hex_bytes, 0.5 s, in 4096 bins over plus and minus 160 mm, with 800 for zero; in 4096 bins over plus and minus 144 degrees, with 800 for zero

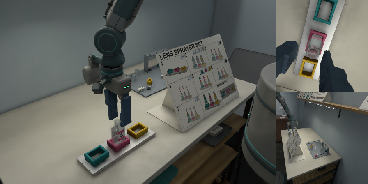R -78 413 603, -1 100 0, -70 -1 71, 44. Base. Camera 532, 0 48 88, 100 1 0

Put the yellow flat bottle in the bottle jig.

31FB196DD7FF7FB791823800800800
